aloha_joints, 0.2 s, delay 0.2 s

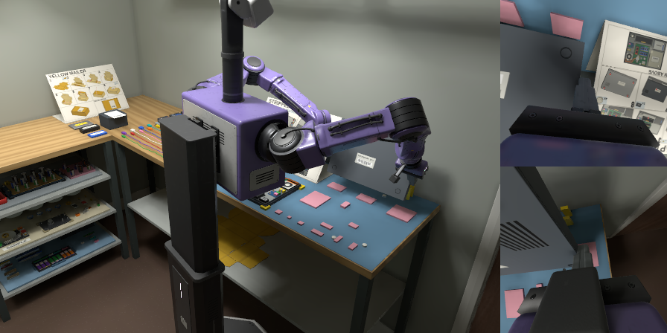R joints 123 42 30 95 -84 -27 48, 641 -281 149, 55 13 -82, 19 -98 -3, 0. L joints 107 18 58 99 -93 -79 125, 576 66 151, 55 15 -82, -22 98 3, 0. Torso joints 841. Base. Camera -588 -958 840, 53 72 -45, 81 -59 1
[1.863, 0.312, 1.016, 1.723, -1.621, -1.377, 2.174, 0.00, 2.144, 0.738, 0.515, 1.653, -1.459, -0.465, 0.843, 0.00, 0.841, 0.000, 0.000, 0.000]

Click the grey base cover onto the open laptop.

[1.879, 0.426, 1.097, 1.830, -1.205, -1.423, 1.986, 0.00, 2.218, 0.749, 0.542, 1.754, -0.968, -0.890, 0.712, 0.00, 0.842, 0.000, 0.000, 0.000]
